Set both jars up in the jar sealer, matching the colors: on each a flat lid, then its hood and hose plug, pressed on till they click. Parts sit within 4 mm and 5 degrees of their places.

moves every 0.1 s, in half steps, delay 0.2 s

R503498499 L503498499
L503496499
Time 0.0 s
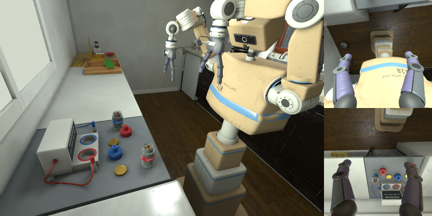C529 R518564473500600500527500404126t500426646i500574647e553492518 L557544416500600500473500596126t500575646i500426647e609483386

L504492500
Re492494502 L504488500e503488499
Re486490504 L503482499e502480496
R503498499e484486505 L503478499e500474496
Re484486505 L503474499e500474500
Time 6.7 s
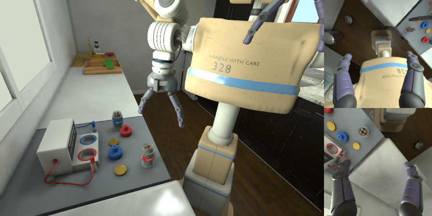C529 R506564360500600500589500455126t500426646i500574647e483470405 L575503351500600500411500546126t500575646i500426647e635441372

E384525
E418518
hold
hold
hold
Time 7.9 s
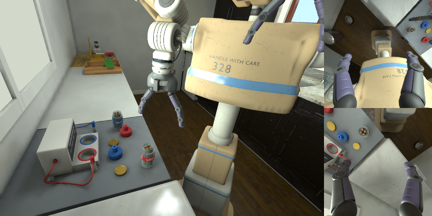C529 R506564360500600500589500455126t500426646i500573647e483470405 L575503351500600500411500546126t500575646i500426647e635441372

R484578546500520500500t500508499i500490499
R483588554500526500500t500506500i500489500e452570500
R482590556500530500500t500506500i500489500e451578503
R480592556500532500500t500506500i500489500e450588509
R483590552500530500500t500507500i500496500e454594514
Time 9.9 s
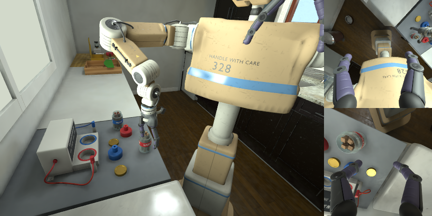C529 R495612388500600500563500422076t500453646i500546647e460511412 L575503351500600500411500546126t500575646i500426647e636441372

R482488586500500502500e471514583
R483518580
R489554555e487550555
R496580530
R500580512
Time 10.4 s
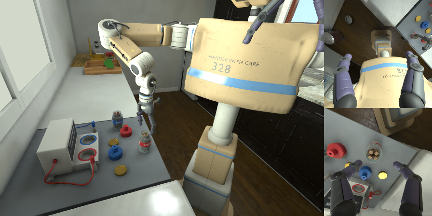C529 R491611407500600500563500422076t500453646i500546647e454512431 L575503351500600500411500546126t500575646i500426647e635442372

R502562502
R502542500
R504528503
R504512503
hold
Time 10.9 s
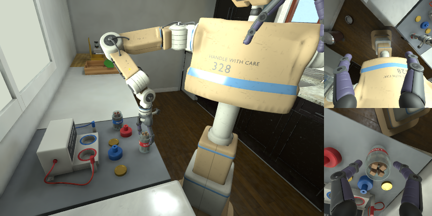C529 R490628410500600500563500422076t500453646i500546647e454525434 L575503351500600500411500546126t500575646i500426647e636441372

hold
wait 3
R506494501
hold
hold
hold
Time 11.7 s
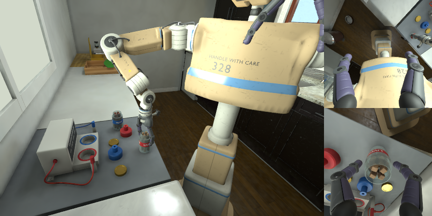C529 R490629410500600500563500422076t500453646i500546647e454526434 L575503351500600500411500546126t500575646i500426647e636441372

Rt500509500i500491500
Rt500511500i500488500
Rt500511500i500488500
Rt500503500i500497500
Rt500505499i500492499
Rt500512497i500482496
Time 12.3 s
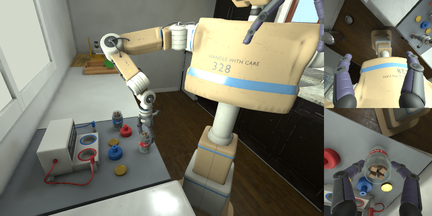C529 R491629410500600500563500422058t500462646i500537647e454526433 L575503351500600500411500546126t500575646i500426647e636441372

Rt500518496i500473493
hold
R504496501t500519496i500472493
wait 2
R504478503
R502458500
R492434497498502500500
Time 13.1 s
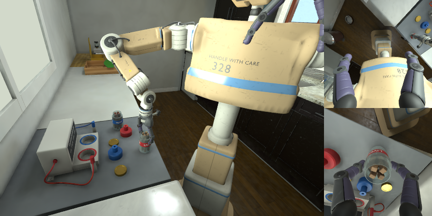C529 R491629409500600500563500422055t500464646i500535646e454526433 L575503351500600500411500546126t500575646i500426647e636441372

R477416493500506500500
R452424485500508500500
R427444476500510500500
R407466471500512500500
R403484469502512502500e498482518
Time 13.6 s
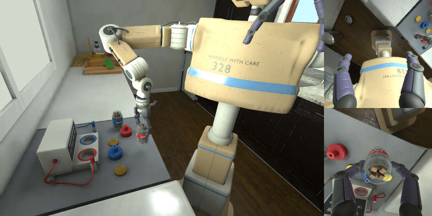C529 R486613408500600499561499420055t500464646i500535646e452516440 L575503351500600500411500546126t500575646i500426647e636441372

R399492468502512502500e500486500
R402494467500512502500
R403492469498512502500
R399492468500512502500
R401494471500512502500
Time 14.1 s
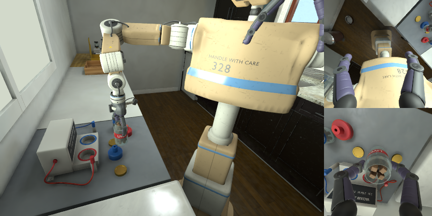C529 R460610400501600500552500414055t500464646i500535646e452512445 L574503351500600500411500546126t500575646i500426647e636441372

R401496469500512502500
R405506471500510502500
R411516472499508504500
R436530481
R469534490
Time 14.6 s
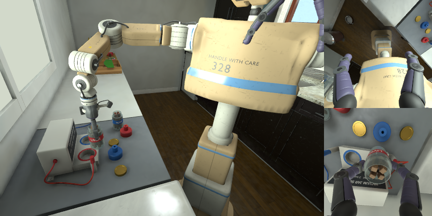C529 R434610392501600500543499410055t500464646i500535646e453513435 L575503351500600500411500546126t500575646i500426647e636441372

R490522499
hold
R504496503
hold
R504496501
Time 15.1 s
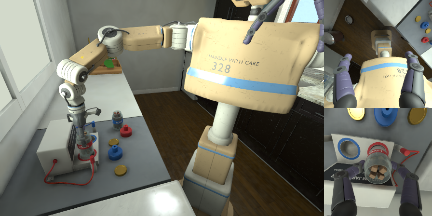C529 R425617389500600500541500409055t500464646i500535646e455518426 L575503351500600500411500546126t500575646i500426647e636441372

R504500501
R504506499
R504516501
R504522501
R504528503
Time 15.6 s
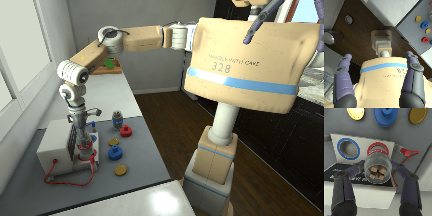C529 R425618388500600500541500409055t500464646i500535646e455519426 L575503351500600500411500546126t500575646i500426647e636441372

R504530503
R506526503500500500500
R504516501
R504506501
hold
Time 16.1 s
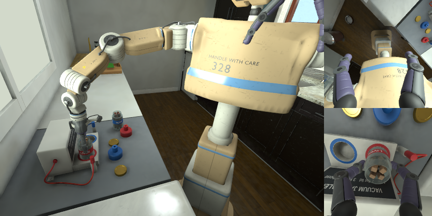C529 R425625388500600500541500409055t500464646i500535646e457525423 L575503351500600500411500546126t500575646i500426647e636441372

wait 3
Rt500515497i500479495
Rt500505499i500493499
Rt500499500i500501500
Rt500497500i500503500
Rt500495500i500504500
Rt500490500i500510500
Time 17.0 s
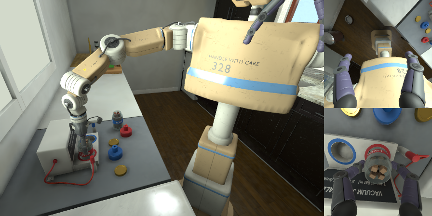C529 R425627388500600500541500409058t500462646i500537647e458526422 L575503351500600500411500546126t500575646i500426647e636441372

Rt500492500
R506492503t500495500i500506500
R506472503t500499500
R504448503
R504418503500498500500e486446516
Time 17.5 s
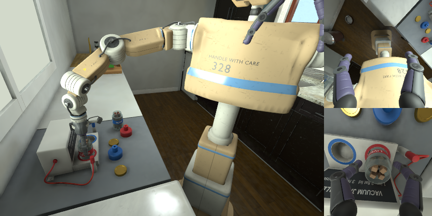C529 R425626388500600500541500409077t500453646i500546647e457525422 L575503351500600500411500546126t500575646i500426647e636441372

R507400509500494498500e485432524
R514396532502492498500
R521414557502490500500
R527448582500488500500
R533480601500488498500
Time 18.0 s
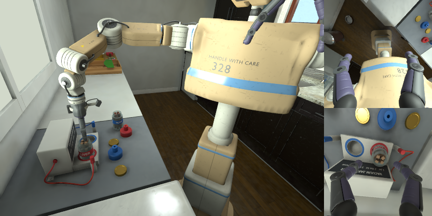C529 R426605392500600500545500411077t500453646i500546647e454511431 L575503351500600500411500546126t500575646i500426647e636441372

R536504608502488498500
R536514608502488500500
R534518604500488500500
R536518604500488498500
R536518606500490498500
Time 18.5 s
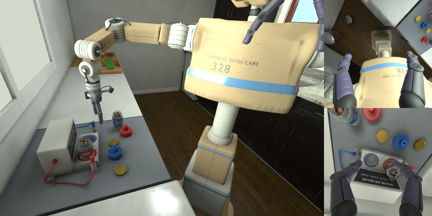C529 R434604418499600500555500416077t500453646i500546647e453510459 L575503351501600500411500545126t500575646i500426647e636441372

R534518606502490500500
R534520606502490500500e545516585
R533522601500492500500e550510579
R528520580500496500500
R521520557
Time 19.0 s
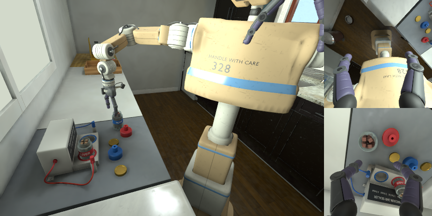C529 R441609442500600500562500421077t500453646i500546647e463517485 L575503351500600500411500546126t500575646i500426647e636441372

R512512530
hold
hold
R502496500
R502500502
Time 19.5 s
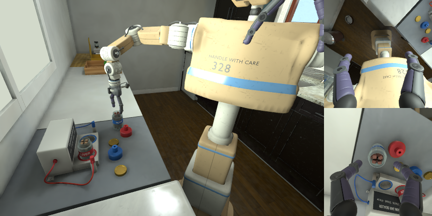C529 R445613455500600500563500422077t500453646i500546647e469518495 L575503351500600500411500545126t500575646i500426647e635441372

R502518502
R499540504
R500556502
R500560502e471494462
R502548500e471488462
R504532503
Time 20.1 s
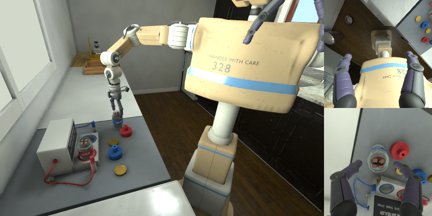C529 R444621455501600500563500422077t500453646i500546647e467518491 L575503351500600500411500546126t500575646i500426647e636441372

R506516501
hold
hold
hold
Rt500506500i500494500
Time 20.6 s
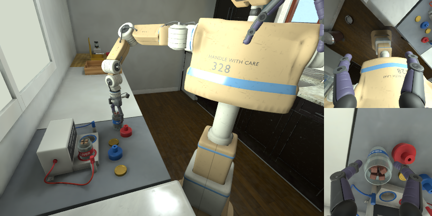C529 R445629455500600500563500422077t500453646i500546647e463516485 L575503351500600500411500546126t500575646i500426647e636441372

Rt500512500i500488500
R502496500t500512500i500488500
Rt500511500i500488500
Rt500503499i500494499
Rt500509498i500484497
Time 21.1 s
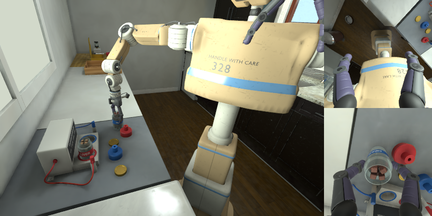C529 R444629455500600500563500422058t500463646i500537647e463516485 L575503351500600500411500546126t500575646i500426647e636441372

Rt500516496i500474493
Rt500518496i500474493 L504498501
Rt500520496i500473493
hold
Ri500473493
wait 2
R502478500
R502458500
R495434489
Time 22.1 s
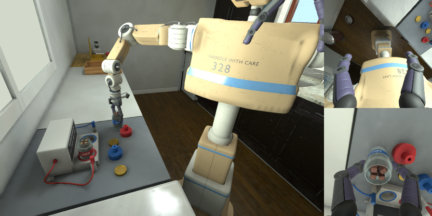C529 R444629455500600500563500422055t500465646i500536646e463516485 L575503351500600500411500546126t500575646i500426647e636441372

R487416478
R472420454
R458436436
R448450422
R443458416
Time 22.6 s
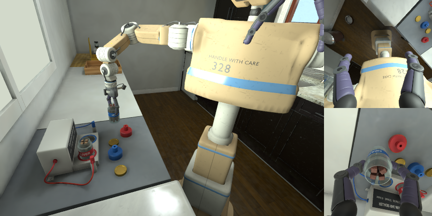C529 R440612449500600500563500422055t500465646i500536646e465515489 L575503351500600500411500545126t500575646i500426647e636441372

R443462416
R445464416
R445474416
R448494420e478496392
R454532433
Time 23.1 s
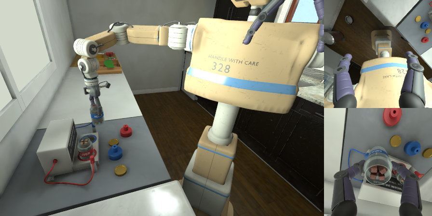C529 R426604429501600500563499422055t500465646i500536646e455514469 L574503351500600500411500546126t500575646i500426647e636441372

R468562455
R485570480
R496554497
R503528504
R505508505
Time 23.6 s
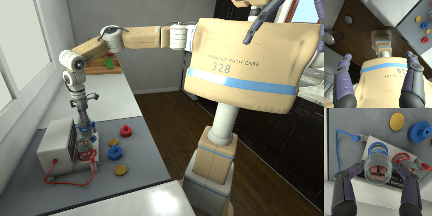C529 R415615414501600500563500422055t500465646i500536646e452518446 L574503350500600500411500546126t500575646i500426647e636441372

hold
hold
R504500499
R504506497
R504514499
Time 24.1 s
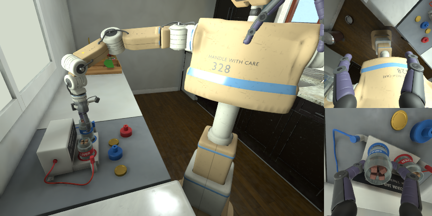C529 R415618415500600500563500422055t500465646i500536646e452520445 L575503351500600500411500545126t500575646i500426647e636441372

R504520501
R504526503
R504528501
R504524503
R506518501
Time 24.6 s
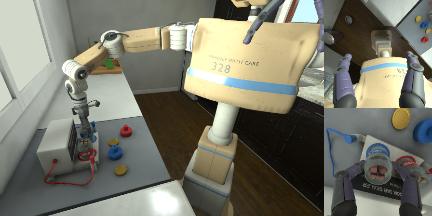C529 R415624414500600500563500422055t500465646i500536646e453523442 L575503351500600500411500546126t500575646i500426647e636441372

R504508501500500502500
hold
R504496503
hold
hold
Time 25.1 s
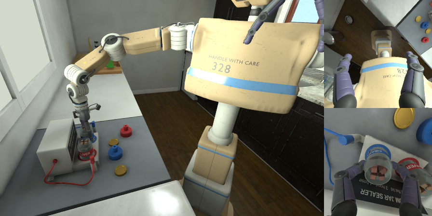C529 R416627414500600500563500422055t500465646i500536646e453526441 L575503351500600500411500546126t500575646i500426647e636441372

Rt500514497i500479496
Rt500505499i500493499
Rt500499500i500501500
Rt500497500i500503500
Rt500495500i500505500
Rt500489500i500510500
Rt500491500i500508500
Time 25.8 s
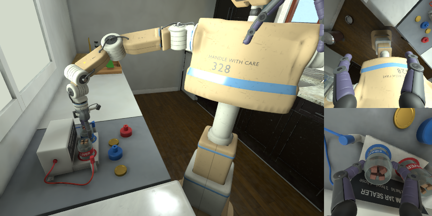C529 R415627414500600500563500422059t500462646i500538646e453526441 L575503351500600500411500546126t500575646i500426647e636441372

R504492501t500495500i500505500
R504474501
R504450501500498500500
R506424503500494500500
R512406504500488500500
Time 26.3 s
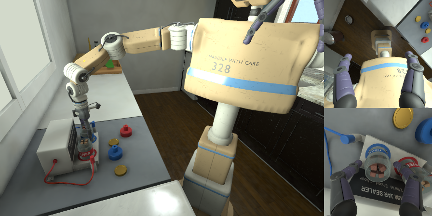C529 R416625414500600500563500422076t500453646i500546647e453525442 L575503351500600500411500546126t500575646i500426647e636441372

R533414507500482500500
R557446510502480498500
R575496512502478498500
R579542511500478500500
R579568513500478500500
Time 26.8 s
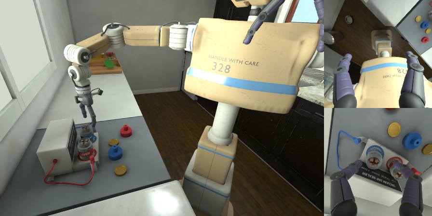C529 R421608415499600500572500430076t500453646i500546647e452515453 L575503351501600500411500546126t500575646i500426647e636441372

R577574512500478498500
R573576512498480498500
R567576511498484500500
R551566509498490500500
R531550506
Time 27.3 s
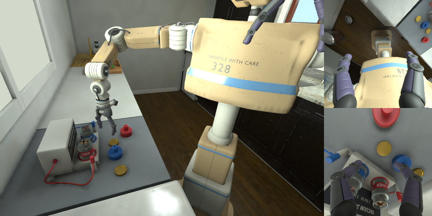C529 R442626418500600500584500446076t500453646i500546647e453520458 L575503351500600500411500546126t500575646i500426647e636441372

R514526504
hold
hold
hold
R502496500
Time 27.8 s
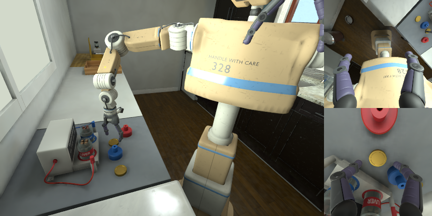C529 R447636419500600500586500449076t500453646i500546647e453525456 L574503351500600500411500546126t500575646i500426647e636441372

R502498500
R502510500
R502522500e499510476
R502530500e500514472
R502528498500498500500e501520474
R504526501
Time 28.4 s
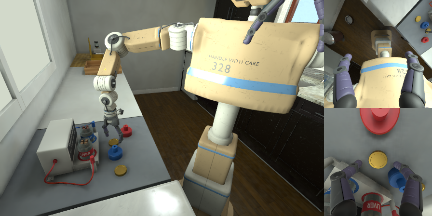C529 R447639419500600500586500449076t500453646i500546647e453526454 L575503351500600500411500546126t500575646i500426647e636441372

R502518500
hold
hold
hold
Rt500506500i500494500
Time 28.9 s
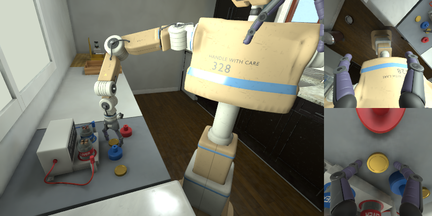C529 R447644419500600500586500450077t500453646i500546646e454529450 L575503351500600500411500546126t500575646i500426647e636441372

Rt500512500i500488500
Rt500512500
Rt500512500i500488500
Rt500503500i500497500
Rt500503500i500494500
hold
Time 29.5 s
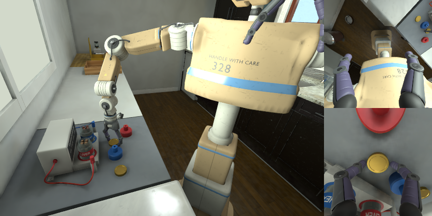C529 R447644419500600500586500450055t500465646i500536646e454529450 L575503351500600500411500546126t500575646i500426647e636441372

Rt500503500i500494500
Rt500504499
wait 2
R502478502
R502454502502502500500
R502420500500508500500
R498398500500516500500
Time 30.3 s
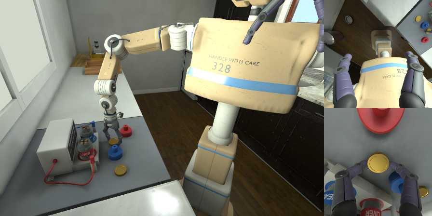C529 R447642419500600500586500449051t500467646i500534647e454528451 L574503351500600500411500546126t500575646i500426647e635441372

R482390498500522500500
R463392493500526500500
R435412489502526500500
R413432486502528500500
R399454482502526500500
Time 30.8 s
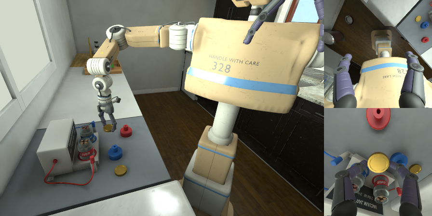C529 R441617418500600500577500436051t500467646i500534647e453518461 L575503351500600500411500545126t500575646i500426647e636441372

R397470482500522500500
R421494487500514500500
R445510491
R474512499
R494502501
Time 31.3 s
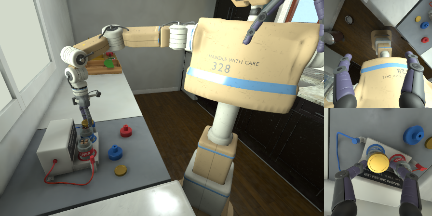C529 R417610414502600500564499423051t500467646i500534647e452517450 L574503351500600500411500546126t500575646i500426647e636441372

hold
R504496501499500504500
hold
hold
R506502503
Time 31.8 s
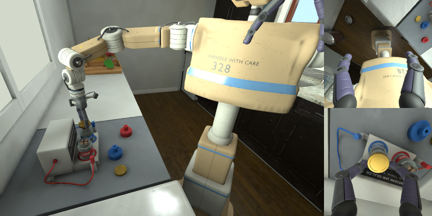C529 R415612414500600500564500423051t500467646i500534647e452518446 L575503351500600500411500546126t500575646i500426647e636441372

R505506505500500498500
R505512505
R504516501
R504518501
R504514501
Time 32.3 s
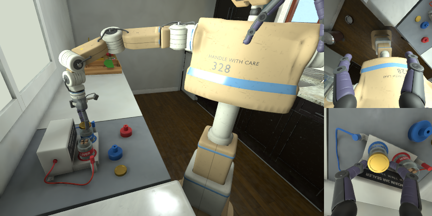C529 R415614414501600500564500423051t500467646i500534647e452519445 L575503351500600500411500546126t500575646i500426647e636441372

R506508503
hold
hold
hold
Rt500502500
Rt500501500i500498500
